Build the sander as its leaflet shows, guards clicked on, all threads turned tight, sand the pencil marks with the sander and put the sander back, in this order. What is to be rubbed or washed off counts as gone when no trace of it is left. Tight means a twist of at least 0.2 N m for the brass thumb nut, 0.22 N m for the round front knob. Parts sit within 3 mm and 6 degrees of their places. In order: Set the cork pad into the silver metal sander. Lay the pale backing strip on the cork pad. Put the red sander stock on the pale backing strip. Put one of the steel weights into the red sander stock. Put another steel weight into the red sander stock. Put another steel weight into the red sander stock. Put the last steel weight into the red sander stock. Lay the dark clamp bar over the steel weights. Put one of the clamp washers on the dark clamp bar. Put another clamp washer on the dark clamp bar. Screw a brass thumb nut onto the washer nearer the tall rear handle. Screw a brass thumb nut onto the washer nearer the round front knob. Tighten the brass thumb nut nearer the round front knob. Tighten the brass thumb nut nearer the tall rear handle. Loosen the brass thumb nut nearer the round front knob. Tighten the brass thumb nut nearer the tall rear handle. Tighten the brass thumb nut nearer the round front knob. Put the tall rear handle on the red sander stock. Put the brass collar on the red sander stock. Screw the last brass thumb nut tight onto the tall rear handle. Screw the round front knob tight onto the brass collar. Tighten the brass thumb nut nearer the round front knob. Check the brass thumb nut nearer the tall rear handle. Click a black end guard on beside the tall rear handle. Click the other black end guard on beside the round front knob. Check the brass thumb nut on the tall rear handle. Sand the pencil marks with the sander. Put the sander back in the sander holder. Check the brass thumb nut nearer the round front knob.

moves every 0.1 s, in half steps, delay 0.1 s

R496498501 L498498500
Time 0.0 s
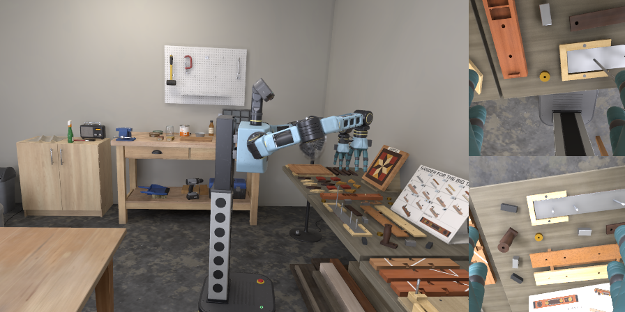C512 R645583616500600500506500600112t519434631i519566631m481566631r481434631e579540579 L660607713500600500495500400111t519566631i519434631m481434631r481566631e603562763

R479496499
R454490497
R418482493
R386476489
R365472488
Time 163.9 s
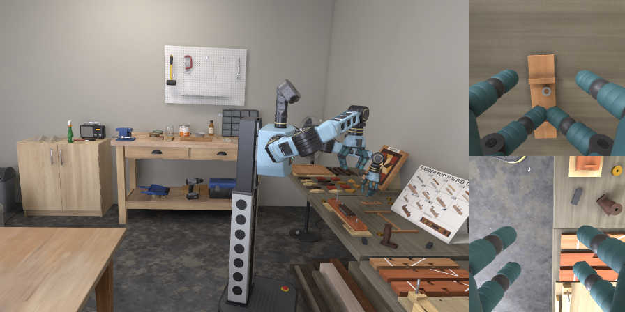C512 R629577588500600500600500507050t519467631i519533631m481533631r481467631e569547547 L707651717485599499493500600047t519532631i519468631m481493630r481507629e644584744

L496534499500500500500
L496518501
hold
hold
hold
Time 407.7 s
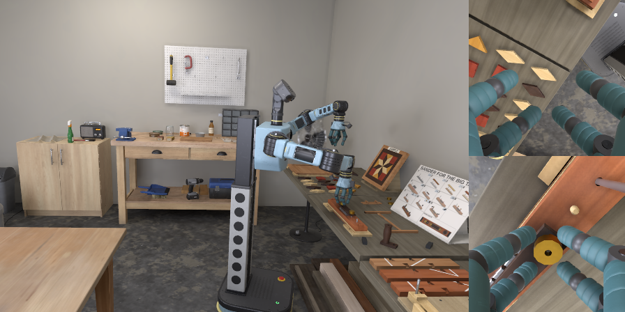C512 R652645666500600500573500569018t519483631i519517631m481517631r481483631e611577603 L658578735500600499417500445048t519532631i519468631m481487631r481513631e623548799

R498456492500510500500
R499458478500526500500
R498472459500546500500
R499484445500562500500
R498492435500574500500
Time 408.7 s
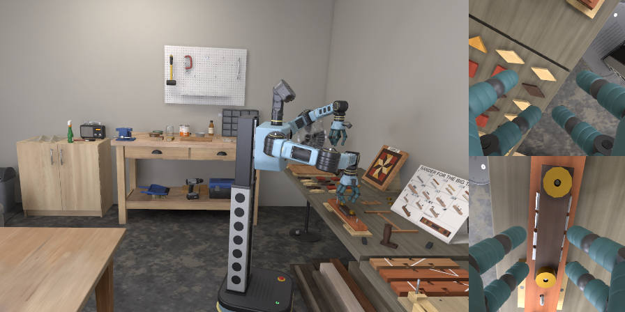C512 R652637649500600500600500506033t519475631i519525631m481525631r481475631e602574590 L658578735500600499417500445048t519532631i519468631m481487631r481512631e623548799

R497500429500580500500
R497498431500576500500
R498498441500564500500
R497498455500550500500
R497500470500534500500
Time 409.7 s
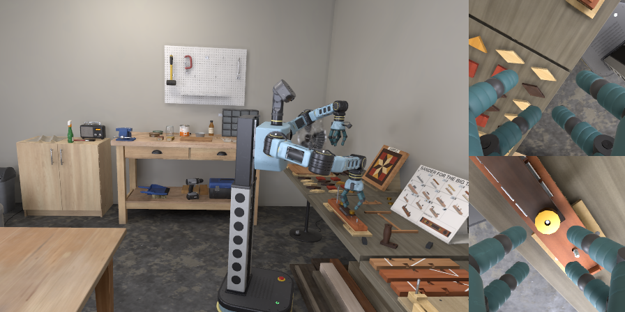C512 R652637632500600500584500446033t519475631i519525631m481525631r481475631e594574582 L658578735500600499417500445048t519532631i519468631m481487631r481513631e623548799

R500538498498498500500
R500550498
R500548498
R498532499500500500500
hold
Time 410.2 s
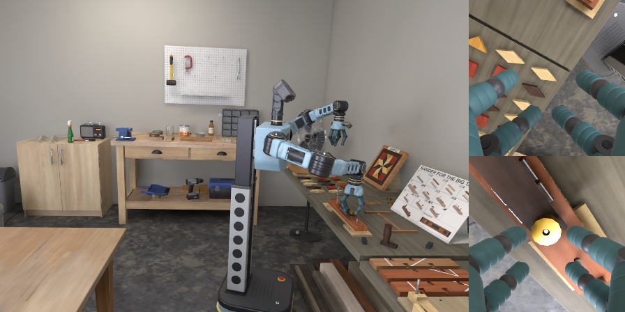C512 R652645632500600500584500446033t519475631i519525631m481525631r481475631e595577583 L658578735500600499417500445048t519532631i519468631m481487631r481512631e623548799

hold
hold
hold
Rt500505500i500495500m500495500r500505500
hold
Rt500505500i500495500
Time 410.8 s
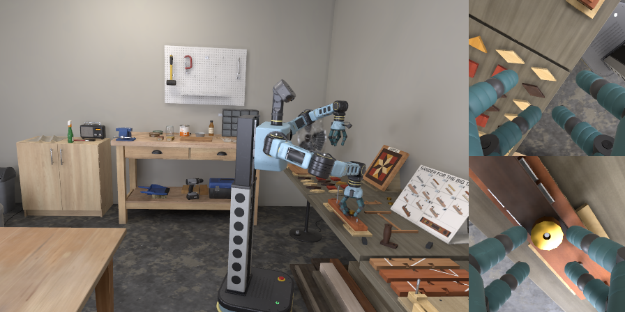C512 R652646632500600500584500446027t519479631i519522631m481522631r481478631e595577583 L658578735500600499417500445048t519532631i519468631m481487631r481512631e623548799

Rt500505500i500495500m500495500r500505500
Rt500505500i500495500m500496500r500505500
Rt500501500i500499500m500496500r500505500
Rm500496500r500505500
Rm500496500r500505500
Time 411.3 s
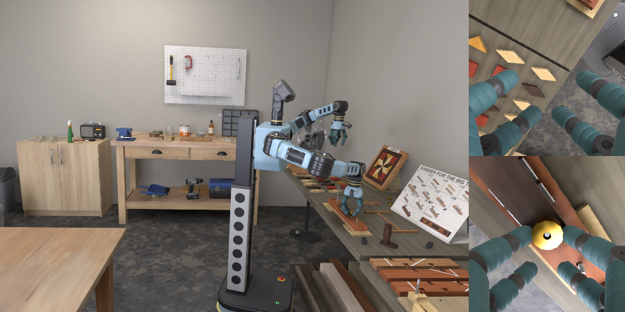C512 R652646632500600500584500446023t519481632i519520632m481517631r481484631e595577583 L658578735500600499417500445048t519532631i519468631m481487631r481512631e623548799

Rm500496500r500505500
Rm500496500r500505500
Rm500496500r500505500
Rm500496500r500505500
Rm500496500r500505500
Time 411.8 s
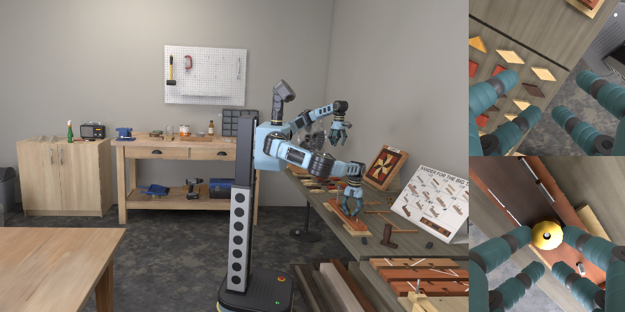C512 R652646632500600500584500446023t519481632i519520632m481511631r481491631e595577583 L658578735500600499417500445048t519532631i519468631m481487631r481512631e623548799

Rm500496500r500505500
Rm500496500
Rt500506498i500491497m500493497r500507497
Rt500517493i500475489m500478488r500522487
Rt500527487i500462478m500466475r500534474
Rt500529484i500459473m500464470r500536469
Rt500528485m500464471
hold
Rr500535470
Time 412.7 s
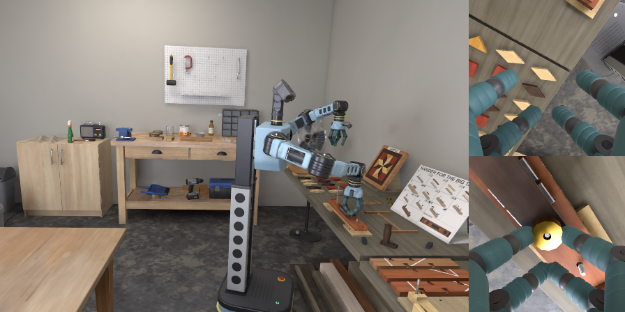C512 R652646632500600500584500446018t519483630i519517631m481506630r481497630e595578583 L657578735500600499417500445048t519532631i519468631m481487631r481512631e623548799

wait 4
R500498500
hold
hold
R500496500500496500500
R500496500500492500500
R502496500500488500500
R502498500500484500500
R502498500500482500500
R502498500502480500500
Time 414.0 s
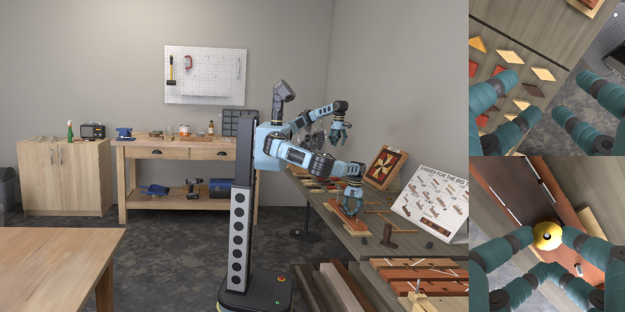C512 R652646632499600499588500452018t519483630i519517631m481506630r481497630e595577584 L658578735500600499416500445048t519532631i519468631m481487631r481512631e623548799

R504496499502476500500
R504496499502474500500
R504496499500472500500
R504498499500472500500
hold
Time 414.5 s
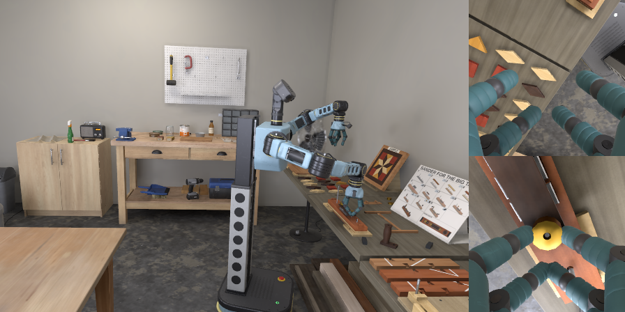C512 R653646632499600500594501467018t519483630i519517631m481506630r481497630e595577584 L658578735500600499417500445048t519532631i519468631m481487631r481512631e623548799

hold
hold
hold
hold
R500496500500492498500
R502496500500486498500
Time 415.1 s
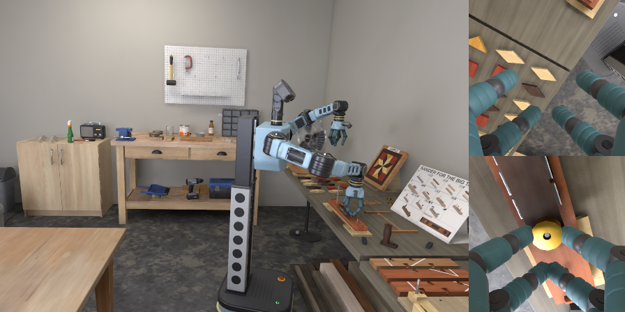C512 R653646632499600499596501473018t519483630i519517631m481506630r481497630e595577584 L657578735500600499417500445048t519532631i519468631m481487631r481512631e623548799

R502496500500478500500
R504498501502474500500
R504498501502472500500
R504498501502468500500
R506496501500464500500
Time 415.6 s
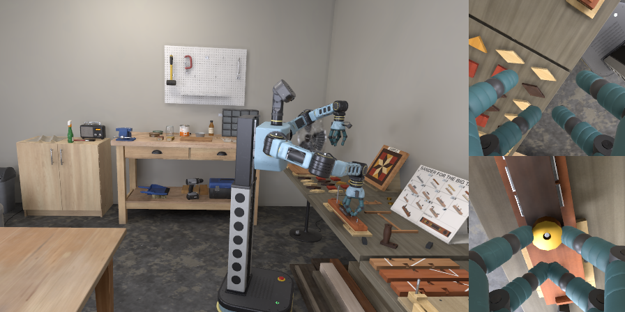C512 R654646631500600500599500487018t519483630i519517631m481506630r481497630e596577584 L658578735500600499417500445048t519532631i519468631m481487631r481512631e623548799

R506496501500462500500e507488504
R506496501500460500500
R506498501500458500500
R507498502500458500500
R507498502500458500500
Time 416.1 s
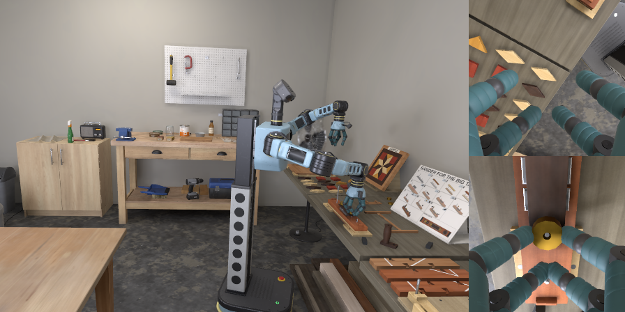C512 R655646631500600499599500513018t519483630i519517631m481506630r481497630e597576585 L658578735500600499417500445048t519532631i519468631m481487631r481512631e623548799

R507496502500458500500
R505496503502458500500
R505498503502458500500
R505498505502460500500
R503498503500472500500t499527486i501459473
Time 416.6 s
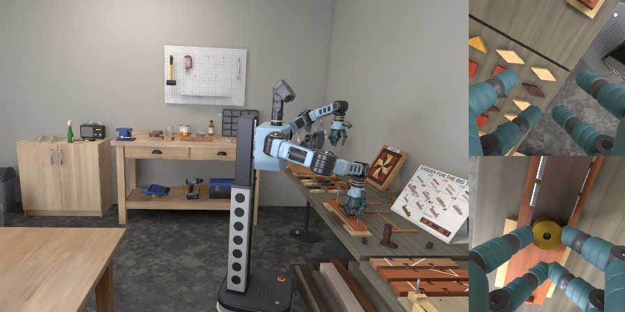C512 R656646632500600500591500540018t519483630i519517631m481506630r481497630e598576585 L658578735500600499417500445048t519532631i519468631m481487631r481512631e623548799

hold
R500496502500492500500i501459473
Ri501460473
Ri501460473
Ri501460473
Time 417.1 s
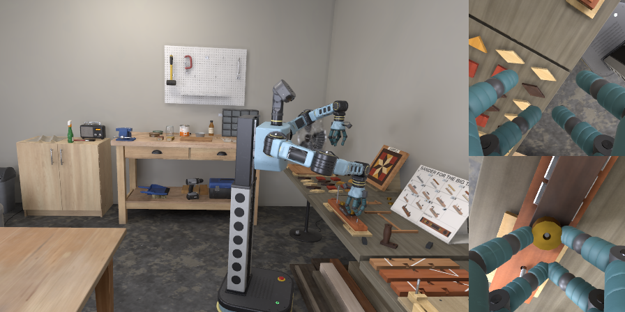C512 R657646632500600500587500549018t519483630i519517631m481506630r481497630e598576586 L658578735500600499417500445048t519532631i519468631m481487631r481512631e623548799

Rt500524488i501464478m500469477r500531475
Rt500510496i501483493m500485492r500515492
Rt500499500i500501500m500501500r500499500
Rt500497500i500503500m500503500r500497500
R498498500t500496500i500505500m500504500r500496500
Rt500491500i500510500m500515500r500482500
Rt500490500i500507500m500515500r500482500
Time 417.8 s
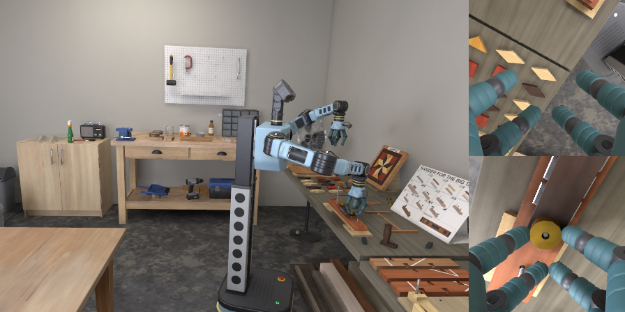C512 R657646632500600500587500550029t519477631i519522631m481512630r481491631e598575586 L658578735500600499417500445048t519532631i519468631m481487631r481513631e623548799

Rt500495500i500503500m500513500
Rt500502500m500507500r500492500
hold
hold
hold
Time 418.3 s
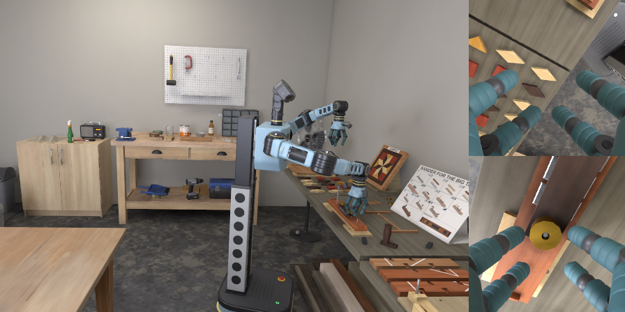C512 R657646632500600500587500550034t519475631i519526631m481525630r481476631e598575586 L658578735500600499417500445048t519532631i519468631m481487631r481512631e623548799

hold
R491500496500544500500
R484500494500586498500
R478500495500620498500
R475498498500632498500
R476498502502638500500
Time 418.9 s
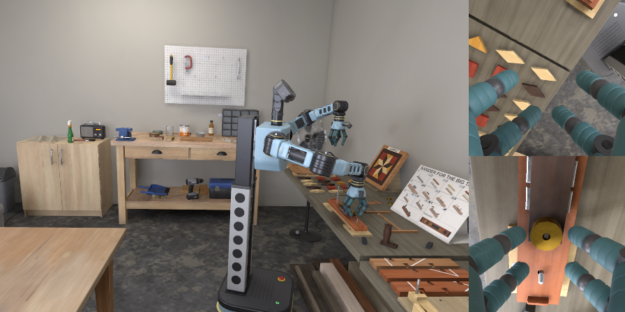C512 R654646632500600499600500499034t519475631i519526631m481525630r481475631e596576584 L658578735500600499417500445048t519532631i519468631m481487631r481512631e623548799

R477500506502640500500
R478500512502640500500
R481500513500632500500
R486498510500596500500
R491500506500556500500
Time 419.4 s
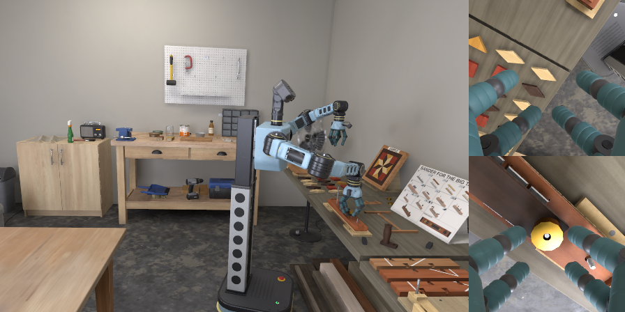C512 R651646633500600500561500421034t519475631i519526631m481525630r481475631e594578583 L658578735500600499417500445048t519532631i519468631m481487631r481512631e623548799

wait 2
R498498500
hold
Rt500504500i500495500m500496500r500504500
hold
Rt500504500r500504500
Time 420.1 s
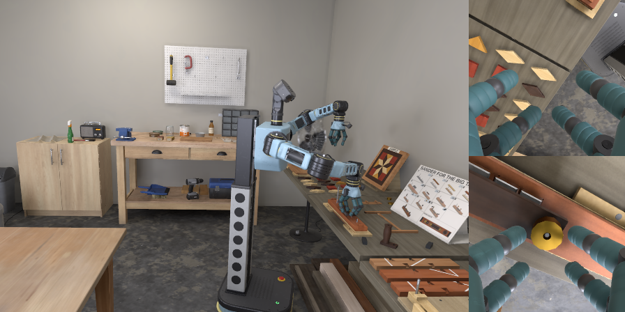C512 R650646634500600500553500415031t519477631i519524631m481523630r481477631e594578583 L658578735500600499417500445048t519532631i519468631m481487631r481513631e623548799

Rt500504500i500495500m500497500r500504500
Rt500504500i500495500m500497500r500504500
Rt500504500m500497500r500504500
Rt500499500i500501500m500497501r500504500
Ri500501500m500497501r500504500
Rm500496501r500504500
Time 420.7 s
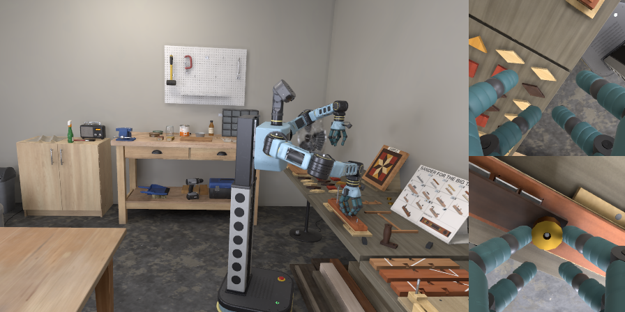C512 R650646634500600500553500415023t519480631i519520631m481518631r481483631e594578583 L658578735500600499417500445048t519532631i519468631m481487631r481512631e623548799

Rm500495500r500504500
Rm500495500r500504500
Rm500494500r500504500
Rm500495500r500499500
Rm500495500
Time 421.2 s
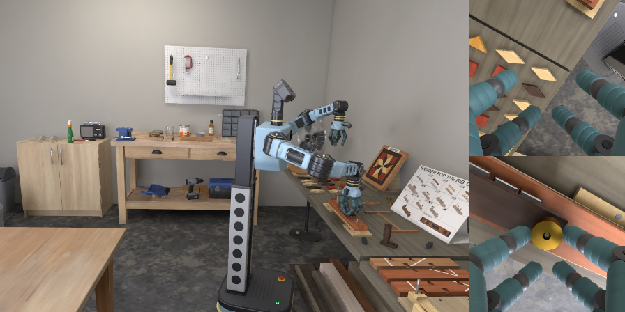C512 R650646634500600500553500415025t519480631i519520631m481511631r481489631e594578583 L658578735500600499417500445048t519532631i519468631m481487631r481512631e623548799

Rm500494500
Ri500499500m500497500r500500501
Rt500511496i500482493m500485492r500516493
Rt500504500i500494500m500498500r500504500
Rt500499501i500501500r500504501
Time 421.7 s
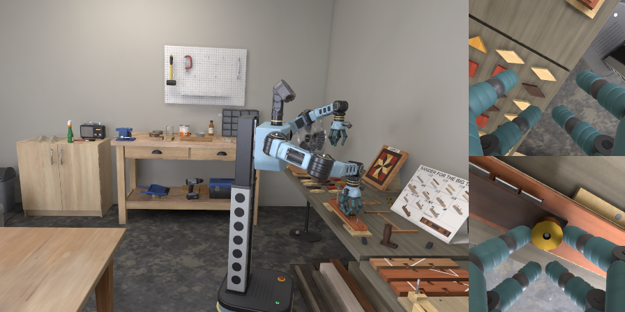C512 R650646634500600500553500415020t519482630i519518631m481503630r481491630e594578583 L658578735500600499417500445048t519532631i519468631m481487631r481513631e623548799

Ri500501500r500502501
Rr500504500
Rt500507498i500489497m500491496r500509496
Rt500518493i500473488m500475485r500524486
Rt500527486i500461476m500464471r500535473
Rt500528485i500459473m500463468r500537470
Rm500463468r500537470
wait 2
R500498498500496500500
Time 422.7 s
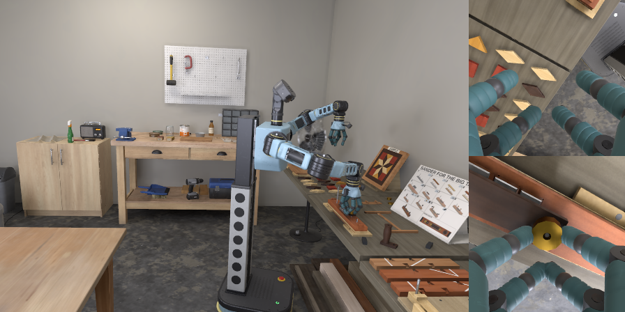C512 R650646634500600500553500415018t519483630i519517631m481503630r481494630e594578583 L658578735500600499417500445048t519532631i519468631m481487631r481512631e623548799

R500498498500492500500
R500498498500486500500
R500498498500484500500
R501498498500482500500
R501498496500480500500
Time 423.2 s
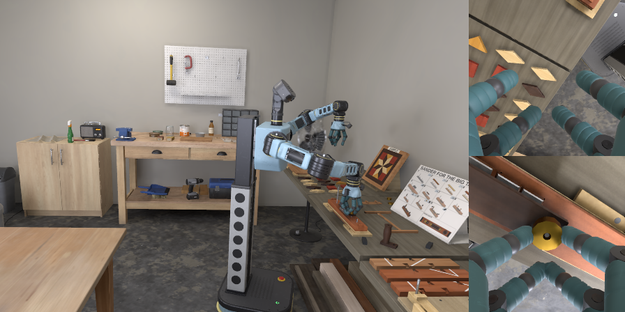C512 R651646633500600500560500420018t519483630i519517631m481503630r481494630e594578583 L658578735500600499417500445048t519532631i519468631m481487631r481512631e623548799

R501498496500476500500
R501498496502474500500
R501498496502474500500
R501498496500474500500
R501498498500480500500
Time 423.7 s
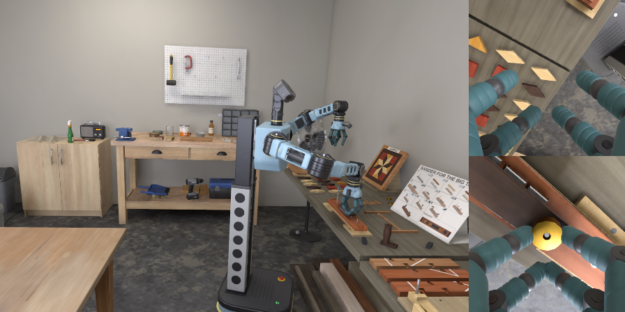C512 R651646633500600500572500431018t519483630i519517631m481503630r481494630e594578583 L658578735500600499417500445048t519532631i519468631m481487631r481512631e623548799

hold
hold
hold
hold
R500498498500494500500e502490500
R500498498500488500500e502490500
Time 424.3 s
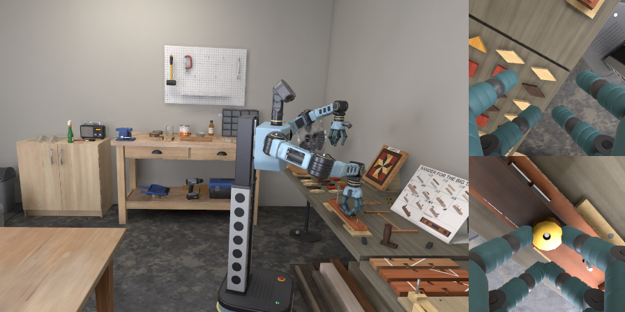C512 R651646633500600500576500435018t519483630i519517631m481503630r481494630e594578583 L658578735500600499417500445048t519532631i519468631m481487631r481512631e623548799

R501498498500482500500
R501498498500478500500
R501498498500474500500
R503498497500470500500
R503498497502466500500
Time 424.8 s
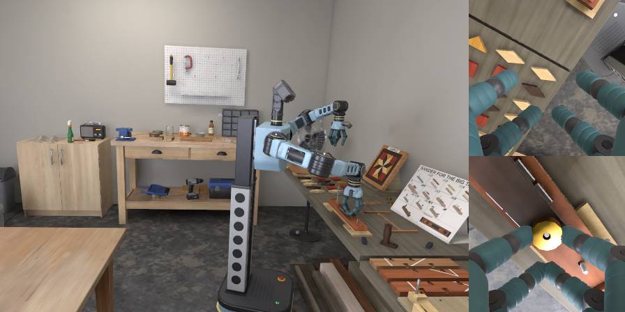C512 R652646632500600500584500445018t519483630i519517631m481503630r481494630e595577583 L658578735500600499417500445048t519532631i519468631m481487631r481512631e623548799

R503498497502462500500
R503498497502460500500
R505498497500460500500
R505498497500460500500
R506498499500460500500
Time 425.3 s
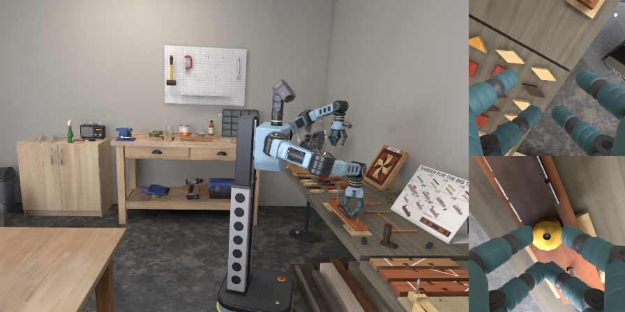C512 R653646632500600500595500469018t519483630i519517631m481503630r481494630e595576583 L658578735500600499417500445048t519532631i519468631m481487631r481513631e623548799

R506498499500460500500i501459473
R506498499500460500500
R504498499500460500500
R504498499500460500500
R504498501500460500500
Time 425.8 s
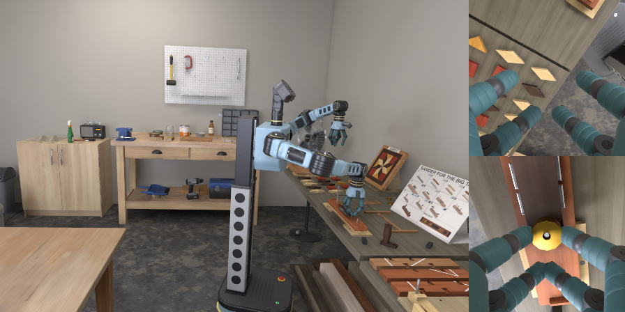C512 R654646631500600500600500496018t519483630i519517631m481503630r481494630e596576584 L658578735500600499417500445048t519532631i519468631m481487631r481513631e623548799

R504498501500460500500
R504498501500460500500
R504498501500460500500
R504498501500460500500
R504498501500462500500
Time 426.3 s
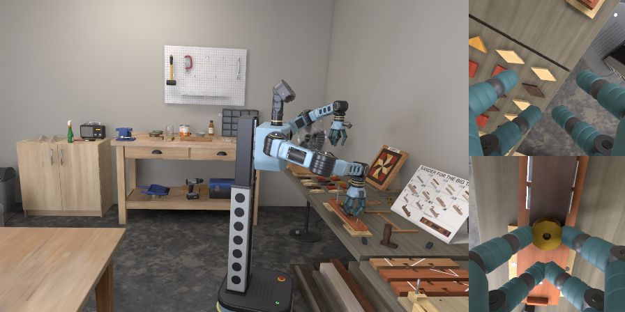C512 R655646631500600500597500523018t519483630i519517631m481503630r481494630e597576585 L658578735500600499417500445048t519532631i519468631m481487631r481512631e623548799

R502498501500472500500t499526487i501459472
hold
hold
hold
hold
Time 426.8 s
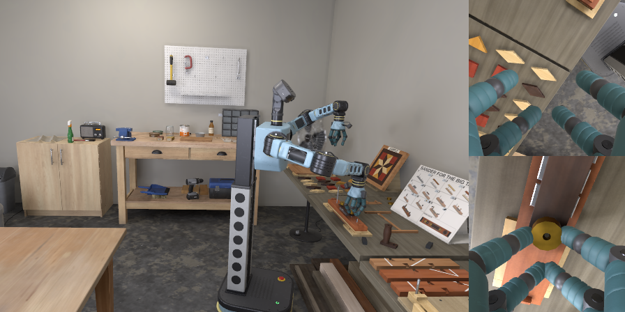C512 R656646632500600500593500538018t518483630i519517631m481503630r481494630e597576585 L658578735500600499417500445048t519532631i519468631m481487631r481513631e623548799

Rt500520491i501467482m500470479r500530480
Rt500507498i500488496m500489495r500511495
Rt500499500i500501500m500501500r500499500
Rt500497500i500503500m500503500r500497500
Rt500495500i500505500m500505500r500495500
Rt500490500i500510500m500519500r500485500
Rr500485500
Rt500497500i500503500m500515500
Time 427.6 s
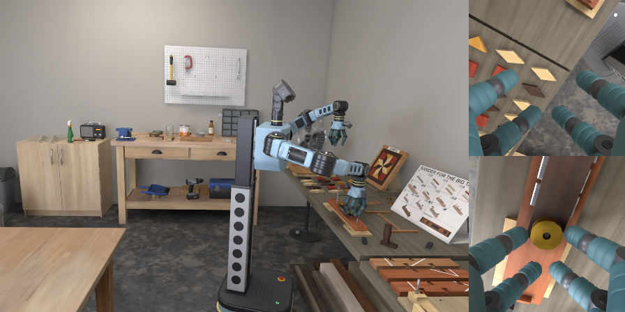C512 R656646632500600500593500538037t518473631i519526631m481517631r481481631e597576585 L658578735500600499417500445048t519532631i519468631m481487631r481512631e623548799

Rt500502501i500499500
Rt500503500
Ri500498500
Rm500501500
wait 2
R498478499t500502500i500495499m500495499r500504499
R499458502t500511497i500481494m500481494r500518495
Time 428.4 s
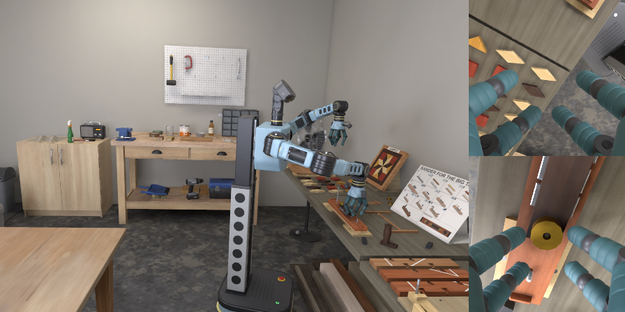C512 R656646632500600500593500538034t518475631i519525631m481525631r481475631e597576585 L658578735500600499417500445048t519532631i519468631m481487631r481513631e623548799

R498446515500496500500t500504499i500493498m500493498r500506498
R494450532500492500500t500513496i500480493m500480493r500520493
R490464558500486500500t500496502i500508503m500508503r500492503
R487480581500482500500
R487490596500478500500m500513504
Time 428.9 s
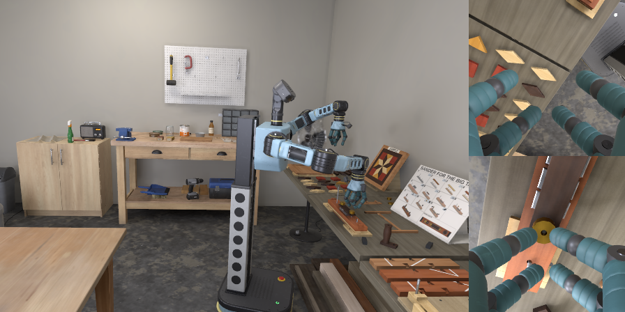C512 R655637637500600500591500542013t518483629i519512628m481512628r481488628e600573587 L658578735500600499417500445048t519532631i519468631m481487631r481512631e623548799

R487496604502476500500
R485498605502474500500
R484498603502476500500r500499500
R486498592502478500500
R488498577502482500500
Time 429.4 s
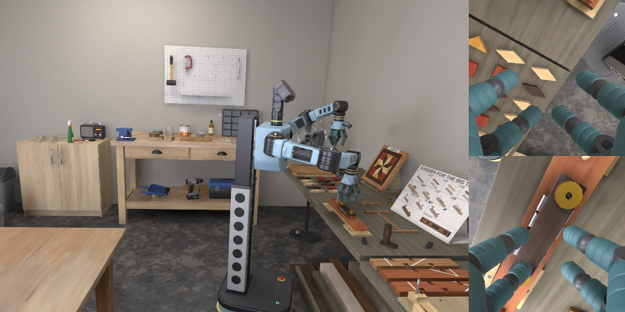C512 R653637658500600500583500556028t518478631i519522631m481522631r481478631e608574598 L658578735500600499417500445048t519532631i519468631m481487631r481512631e623548799

R492498551500488500500
hold
hold
hold
hold
